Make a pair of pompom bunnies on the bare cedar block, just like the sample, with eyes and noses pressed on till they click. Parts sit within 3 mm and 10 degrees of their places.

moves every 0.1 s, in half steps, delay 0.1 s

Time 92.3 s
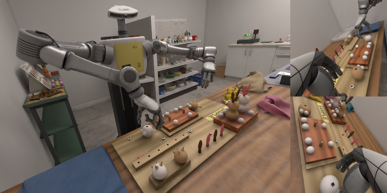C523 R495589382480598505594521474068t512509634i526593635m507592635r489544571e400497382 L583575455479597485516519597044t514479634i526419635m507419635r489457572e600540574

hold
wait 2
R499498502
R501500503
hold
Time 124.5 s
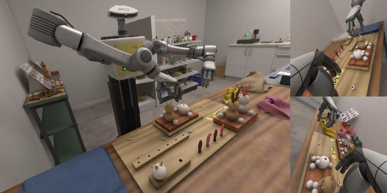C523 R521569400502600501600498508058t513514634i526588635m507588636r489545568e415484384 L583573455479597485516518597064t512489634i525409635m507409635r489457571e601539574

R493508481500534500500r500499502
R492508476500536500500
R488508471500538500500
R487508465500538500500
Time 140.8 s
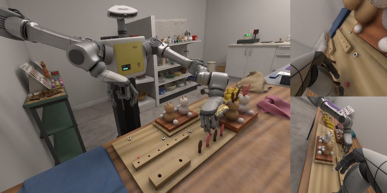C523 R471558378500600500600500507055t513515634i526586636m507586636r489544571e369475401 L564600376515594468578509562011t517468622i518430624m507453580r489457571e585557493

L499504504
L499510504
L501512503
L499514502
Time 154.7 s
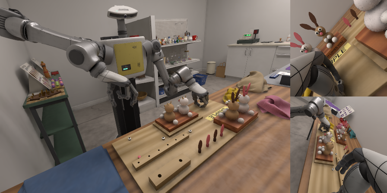C523 R471558378500600500600500507055t513515634i526586636m507586636r489544571e369475400 L576605442521598504445508583002t517463622i519437624m507453577r489456568e543608530

L495484504495502497500
L484480506491504492500
L471478507484506487500
L463478509478506483500
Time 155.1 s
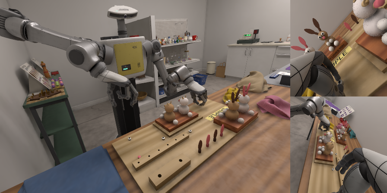C523 R471558378500600500600500507055t513515634i526586636m507586636r489544571e369475401 L574601442525597499447514584002t517463622i519437624m507453576r489456568e543608532

L457480510476508479500
L456480509474510478500
L457480507474510478500
L458482505474508478500
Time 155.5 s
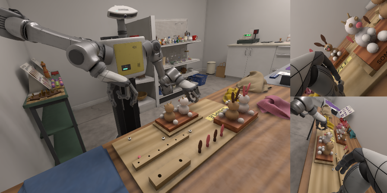C523 R471558378500600500600500507055t513515634i526586636m507586636r489544571e369475401 L566596443538590480456537582002t517463622i519437624m507453576r489456568e536611542

L459482504472508477500
L458482501473510475500e475500555
L460482499473510475500e478498550
L463482497473508475500e477498542
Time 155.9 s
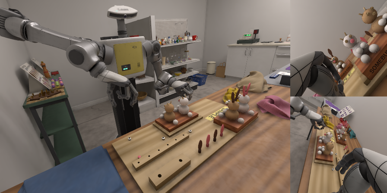C523 R471558378500600500600500507055t513515634i526586636m507586636r489544571e369475400 L557592442552577462470558576002t517463622i519437624m507453576r489456568e530612554

L466484494473508475500
L468484490476508474500
L469484489476508474500
L471482486475508473500
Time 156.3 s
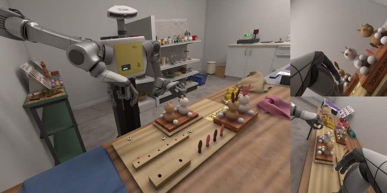C523 R471558378500600500600500507055t513515634i526586636m507586636r489544571e369475400 L550587440562558447486575565002t517463622i519437624m507453576r489456567e524612562

L471484483475508473500
L473484479475508473500
L476484479476508474500
L478484476477506473500
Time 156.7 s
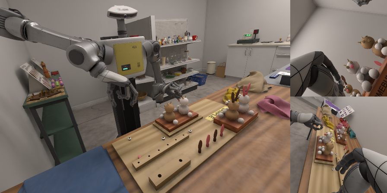C523 R471558378500600500600500507055t513515634i526586636m507586636r489544571e369475400 L544582435569532435507587549002t517463622i519437624m507453576r489456567e526611562

L479486474477506473500
L483486474478506476500
L488488475481506478500
L497492476487504484500
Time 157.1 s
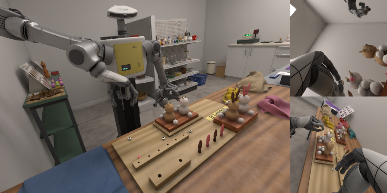C523 R471558378500600500600500507055t513515634i526586636m507586636r489544571e369475400 L540578429570508429525590535002t517463622i519437624m507453576r489456567e539609555

L503496478491502492500
L507498486
L507498493
hold
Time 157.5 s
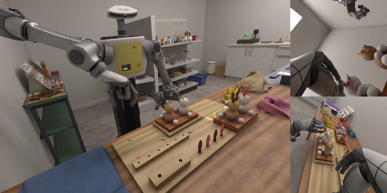C523 R471558378500600500600500507055t513515634i526586636m507586636r489544571e369475400 L541578425570502429528591531002t517463622i519437624m507453576r489456567e543609551

L502500501
hold
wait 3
L502498501500498500500
hold
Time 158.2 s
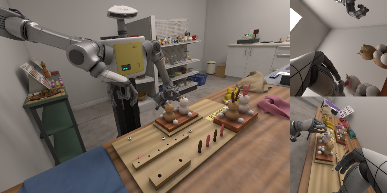C523 R471558378500600500600500507055t513515634i526586636m507586636r489544571e369475400 L541578424570503429528591531002t517463622i519437624m507453576r489456567e543609550

L502498501500498500500
L503498499500498500500
L504498498
L504500498
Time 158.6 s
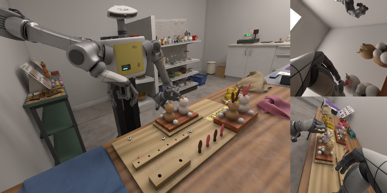C523 R471558378500600500600500507055t513515634i526586636m507586636r489544571e369475400 L541578424571503430528591532002t517463622i519437624m507453576r489456568e542609550

L504500498
hold
L502498501
hold
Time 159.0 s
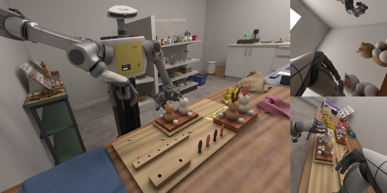C523 R471558378500600500600500507055t513515634i526586636m507586636r489544571e369475400 L542578423571503430528591532002t517463622i519437624m507453576r489456567e542609549

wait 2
Rt500499500i500501500m500499499
Rt499494501i498508501m499488495
Rt498485501i495516501m499471479
Rt497479499i494521499m499466459
Rt497482498i493515498m500477456
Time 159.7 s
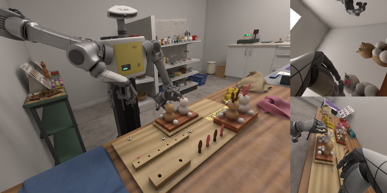C523 R471558378500600500600500507063t510500635i521603637m506556611r489544571e369475400 L542578423571503430528591532002t517463622i519437624m507453576r489456567e542609549

Ri496509498m501491471
Ri498503499m501497491
Rm501500495
hold
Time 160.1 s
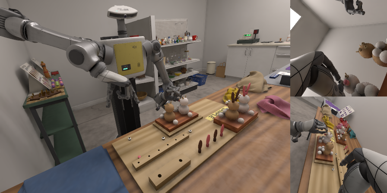C523 R471558378500600500600500507073t509490633i517612635m507546583r489544571e369475400 L542578423571503430528591532002t517463622i519437624m507453576r489456567e542609549

R502500501500498500500t501505501i499496501 Li500501500
R503506499498498499500t501509501i499492501 Lt500501500i500501500
R504514493498496499500t502511501i500490501 Li500499500
R509522487497492498500t502510500i500490500 Lt500501500
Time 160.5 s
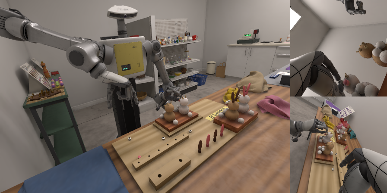C523 R472560377501600500600499509060t510499634i516603636m507547580r489544571e370476400 L542578423571503430528591532003t517464622i519437624m507453576r489456567e542609549

R509528482498490496500t502509499i500490499e524508482 Lt500501500i500498500
R511530481498492496500t502509495i500490495 Lt500502500
R511532481495492497500t502509492i500491492 Lt499503500i499496500
R511532481495490497500t502509490i500491490 Lm500500502r500500502
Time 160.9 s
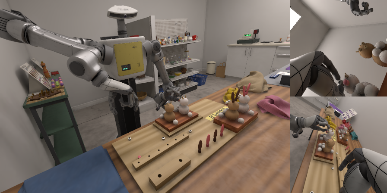C523 R474567373503600498599497516040t513512629i516588631m507547580r489544571e375478396 L542578423571503430528591532007t517466622i519434624m507453576r489456567e542609549

R512532479496490495500t502509493i500491493 Lt500501500r500501503
R512530479496490495500t502510496i501491496 Lm500500502
R511532481495490497500t501508499i501490499 L499498504m499500502
R511532481495490497500i501495500 L496498509r500500501
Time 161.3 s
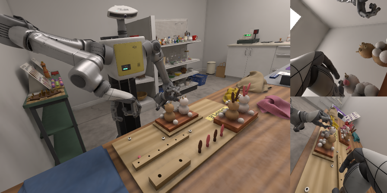C523 R476573368506600496597495523024t515523622i517578623m507547580r489544571e377483393 L542578423571503430528591532009t517467622i518431624m507453578r489457570e542609549

R511530481495490497500t501503500i501495500 L491496518
R511530481495490497500t500503500i500496500 L484492523m500500501
R509532479495492497500t500504500 L485490526503500502500
R512532479497492498500t501505500i500498500 L489488524507500504500
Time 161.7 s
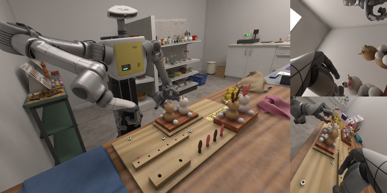C523 R479581362509599493595493531015t516528622i518571624m507547580r489544571e382491388 L539577427571504430527590533009t517467622i518431624m507453580r489457571e540609553

R512532479497490498500t500503499i500497499e526530483 L500482514513502509500
R511532481495490497500t500501500i500499500 L515476503522502514500
R512530479495490497500t500501500 L532474492528504516500
R511532481495490497500 L545472487528506519500e444514479
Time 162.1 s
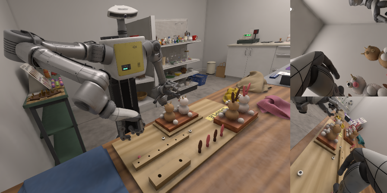C523 R481589357512599491592492538011t516531622i518569624m507547580r489544571e386498385 L542574427569521431520587546009t517467622i518431624m507453580r489457571e529612555

R510532478495490497500 L559474484527508521500e506504463
R512532479495492497500 L567478480529510522500e578486451
R513530480494492498500 L573484477532510521500e624468451
R512530482494492498500 L577488479533510519500e638452455
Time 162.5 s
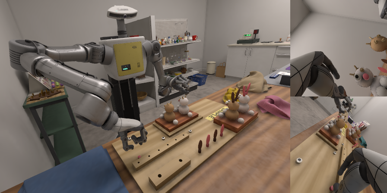C523 R484596352514598489589492545011t517532622i518569624m507547580r489544571e390506383 L555571423558546433511577563009t517467622i518431624m507453580r489457571e542609547

R507524486495492497500 L575488488532510521500e639440468
R504516491 L574488497530510523500
R502506494498498499500 L569488508529512522500
L563490521529512522500
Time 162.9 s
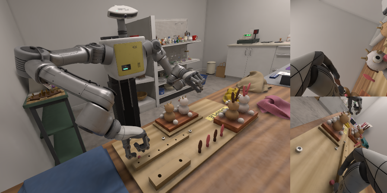C523 R485600349516598488587492549011t517532622i518569624m507547580r489544571e392510382 L571570421544568441506563577009t517467622i518431624m507453580r489457571e569595544

R501498503 L554492534528514523500
L545494544528514523500
L535496555528514523500
L527496564525516524500
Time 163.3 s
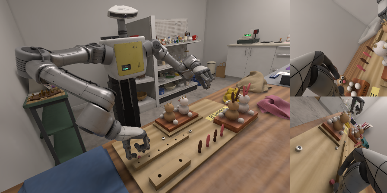C523 R485600349516598487587492549011t517532622i518569624m507547580r489544571e393511382 L579570429528583452505549587009t517467622i518431624m507453580r489457571e584581550

L522500568524516526500
L515502568525516527500
L511504565525516527500
L509506559523516527500
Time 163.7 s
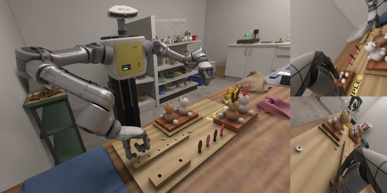C523 R485600349516598487587492549011t517532622i518569624m507547580r489544571e392511382 L582571443507594466509534594009t517467622i518431624m507453580r489457571e595560565

L507506548520516528500
L507508536520516528500
L505506525518514524500
L503504514511510517500
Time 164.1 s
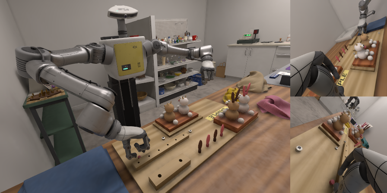C523 R485600349516598487587492549011t517532622i518569624m507547580r489544571e393511382 L583573454483597482515521597009t517467622i518431624m507453580r489457571e601540574

L502502508506506509500
hold
L499498502502500501500
hold
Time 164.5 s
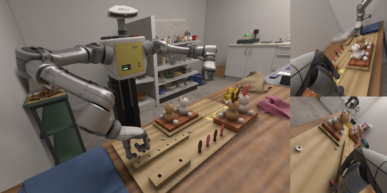C523 R485600349516598487587492549011t517532622i518569624m507547580r489544571e393510382 L583573455479597485517518597009t517467622i518431624m507453580r489457571e601538574

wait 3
R497498501 L496498502
hold
L497498501
hold
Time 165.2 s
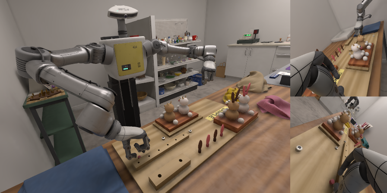C523 R485600349516598487587492549011t517532622i518569624m507547580r489544571e392511382 L583573455479597485517518597009t517467622i518431624m507453580r489457571e601538574

hold
R499500502
R499504502
R497510501
R497512501
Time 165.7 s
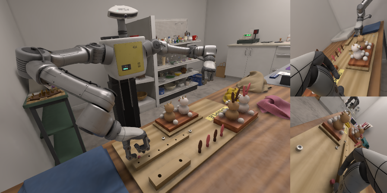C523 R485601349516598487587492549011t517532622i518569624m507547580r489544571e393511382 L583573455479597485517518597009t517467622i518431624m507453580r489457571e601538574

R498514503
R498514503t500502500i500498500
R499512502t501505500i501495500
R499506502
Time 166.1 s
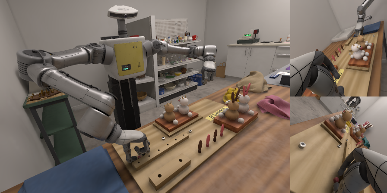C523 R485605349516598487587492549008t517534622i518567624m507547580r489544571e393514382 L583573455479597485517518597009t517467622i518431624m507453580r489457571e601538574

R499502502t501505500i501495500
Rt501505500i500495500
Ri500495500
Rt500501500i500499499
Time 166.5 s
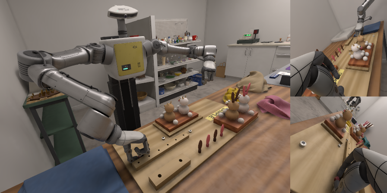C523 R485605349516598487587492549001t518538622i519563624m507547580r489544571e393514382 L583573455479597485517518597009t517467622i518431624m507453580r489457571e601538574

Rt500501499i500498498m500500499r500500499
Rm500500497r500500498
R499498502t500503499r500500497
R499494502i500498500m500500498
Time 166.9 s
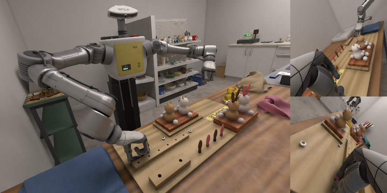C523 R485605349516598487587492549001t518537622i519562623m507547577r489544569e393514382 L583573455479597485517518597009t517467622i518431624m507453580r489457571e601538574

R499488504497498501500
R499482509496494499500
R498482518493486500500
R499484526490480501500e504488498
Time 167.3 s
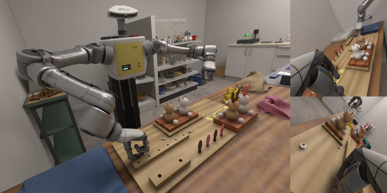C523 R485603350517598486585493552001t518538622i519563624m507547577r489544568e392513382 L583573455479597485517518597009t517467622i518431624m507453580r489457571e601538574

R500488536487472501500e503488499
R499490540486468500500t500501500m500500499r500500499e500492500
R499492540484468502500e499490502
R499490540484468502500t500501501i500498500m499500504r500500504e502486501
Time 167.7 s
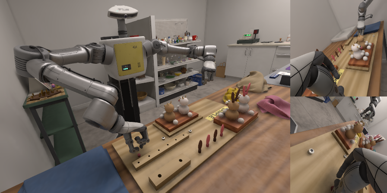C523 R485601358520596479571501571000t518540622i519561623m507547576r489544567e391509382 L583573455479597485517518597009t517467622i518431624m507453580r489457571e601538574

R499490540483468503500t500503501i500496501
R499490540483468503500t501504500r500500503
R501490542482468505500t501505500i501496500m500500501 L499498502
R500492539483470503500t500502499i500497498r500500499
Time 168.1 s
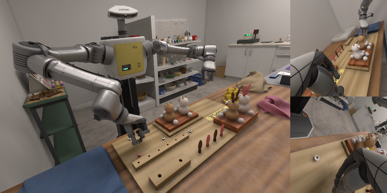C523 R485599365524593473554511583000t518543622i519558625m506547580r489544571e391506383 L583573455479597485517518597009t517467622i518431624m507453580r489457571e601538574

R499494523491482503500t500502499i500497498m500500498r500500498
Rt500502499i500497498m500500497r500500497
hold
Rm500500498
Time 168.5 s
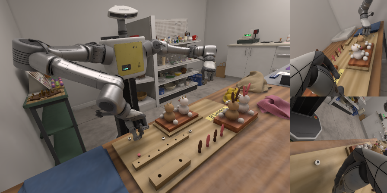C523 R486598369525592470544517588000t519544622i519557624m507547577r489544569e392504383 L583573455479597485517518597009t517467622i518431624m507453580r489457571e601538574

R498498496503504499500t500499500i500500499m500500499
R498500489506508499500t499494500i499507500m500500502r500500502
R497502476513514499500t498489500i498512500r500500503
R497504464518522498500t498490500i498511500m500500502
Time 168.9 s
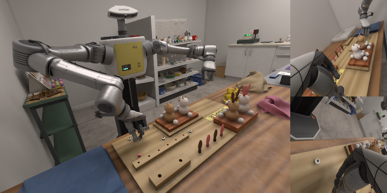C523 R485598367523593473550512586001t518538622i519564624m507547578r489544570e392506383 L583573455479597485516518597009t517467622i518431624m507453580r489457571e601538574

R496504456521526497500i499506500m500500502
R494504455523528498500
R496504456523528498500
R497504457520528499500
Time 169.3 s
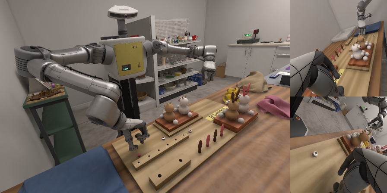C523 R485600357520597485566498575010t517532622i518569624m507547580r489544571e393511382 L583573455479597485516518597009t517467622i518431624m507453580r489457571e601538574

R498502467516522501500
R497500479510516499500e513508494
R497500491504508501500
hold
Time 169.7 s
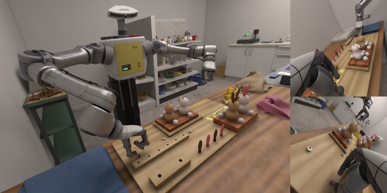C523 R484601352519598491575492566010t517532622i518570624m507547580r489544571e394513382 L583573455479597485516518597009t517467622i518431624m507453580r489457571e601538574

R500498500500500500500
hold
R499498502
hold
R499500502
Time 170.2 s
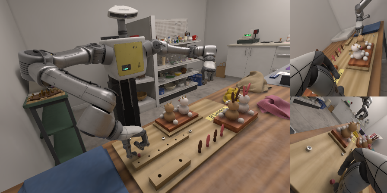C523 R485600352518598491575492566010t517532622i518570624m507547580r489544571e395513381 L583573455479597485517518597009t517467622i518431624m507453580r489457571e601538574

R499502502
R499508502
R499512502
R499514502
